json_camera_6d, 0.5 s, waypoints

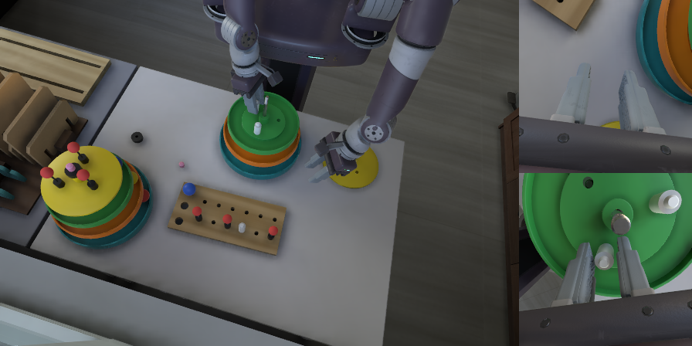R -10 -188 903, 15 53 84, -49 77 -40, 26. L 141 -3 862, -49 44 75, -18 -90 41, 32. Base. Camera 887, 8 -43 -90
{"right": {"position": [-0.010, -0.188, 0.903], "rotation": [0.859, 0.349, -0.375, -0.490, 0.773, -0.403], "gripper": 0.026}, "left": {"position": [0.141, -0.003, 0.862], "rotation": [-0.856, -0.064, -0.513, -0.178, -0.895, 0.409], "gripper": 0.032}, "base": [0.000, 0.000, 0.000]}

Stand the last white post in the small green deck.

{"right": {"position": [-0.017, -0.210, 0.880], "rotation": [0.866, 0.340, -0.366, -0.477, 0.780, -0.404], "gripper": 0.023}, "left": {"position": [0.110, 0.016, 0.856], "rotation": [-0.856, -0.064, -0.513, -0.178, -0.895, 0.409], "gripper": 0.032}, "base": [0.000, 0.000, 0.000]}
